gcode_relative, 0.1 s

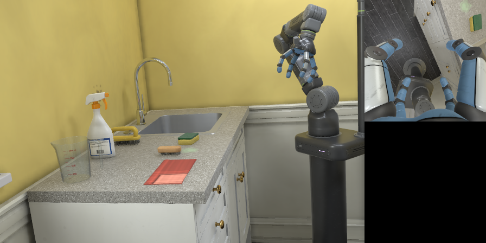R 329 138 1177, 41 -6 -91, -37 -92 -11, 120, tips 0 -70 147, 66 0 147, 0 66 147, -66 0 147. Camera 1607 1420 1393, -49 -85 -20, -85 51 -9

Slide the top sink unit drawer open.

G91 G1 X11.2 Y0.6 Z-10.6 A0.5 B-3.0 C-2.8 S104.2
M100 (thumb) 0.0 3.4 0.2
M100 (index) -2.5 0.0 0.2
M100 (middle) 0.0 -2.5 0.2
M100 (ring) 2.5 0.0 0.2
